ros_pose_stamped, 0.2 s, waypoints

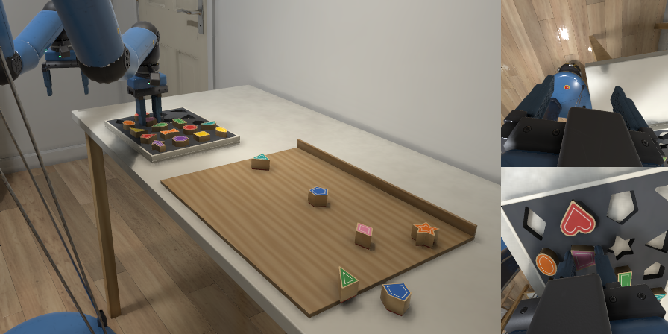R 447 144 35, 0 0 -100, 99 -13 0, 33. L 355 447 68, 0 0 -100, 87 -50 0, 94. Base. Camera -227 -974 462, 63 66 -41, 73 -68 2
right_pose: {position: {x: 0.4472, y: 0.1440, z: 0.0350}, orientation: {x: -0.750, y: -0.661, z: 0.000, w: 0.000}}
right_gripper: {position: 0.0331}
left_pose: {position: {x: 0.3553, y: 0.4470, z: 0.0682}, orientation: {x: 0.865, y: 0.502, z: 0.000, w: 0.001}}
left_gripper: {position: 0.0940}
base: {forward: 0.0000, left: 0.0000, turn_left: 0.000}

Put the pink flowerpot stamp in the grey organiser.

right_pose: {position: {x: 0.4472, y: 0.1439, z: 0.0346}, orientation: {x: -0.749, y: -0.662, z: -0.001, w: 0.000}}
right_gripper: {position: 0.0391}
left_pose: {position: {x: 0.3553, y: 0.4470, z: 0.0683}, orientation: {x: 0.865, y: 0.502, z: 0.000, w: 0.001}}
base: {forward: 0.0001, left: 0.0001, turn_left: 0.000}
